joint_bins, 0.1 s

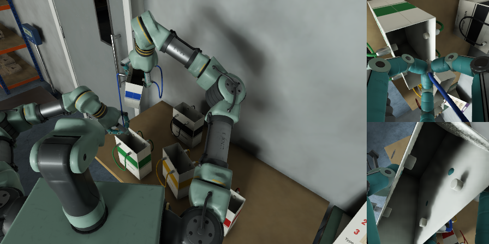R joints 112 14 -71 82 -132 120 -59, 565 0 1338, 41 20 -89, 1 -98 -22, 68, tips 0 -49 146, 35 21 146, -28 23 144. L joints 81 40 -74 112 -121 82 31, 520 71 1089, 24 -48 -84, 91 -18 37, 6, tips 0 14 132, 8 -5 132, -9 -6 132. Torso joints 452. Base. Camera -170 -163 1801, 73 0 -68, 5 -100 6

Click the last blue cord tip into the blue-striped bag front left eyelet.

128 128 128 128 128 128 128 95 128 128 128 128 128 128 128 128 128 129 133 130 127 136 126 114 10 128 128 128 128 128 128 128 128 128 128 128 128 128
